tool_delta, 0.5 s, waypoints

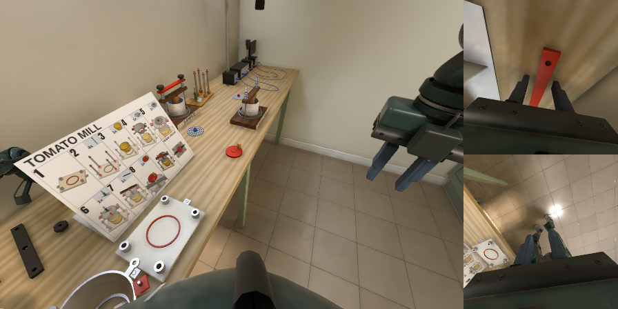R 259 230 198, 0 100 0, 82 0 -57, 31. L -562 533 413, 12 94 31, -93 0 36, 46. Base. Head 5 42. Camera 548, 0 67 74, 100 0 0

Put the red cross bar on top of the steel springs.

R500500500 L502501501500500501471 B500500500 E499500
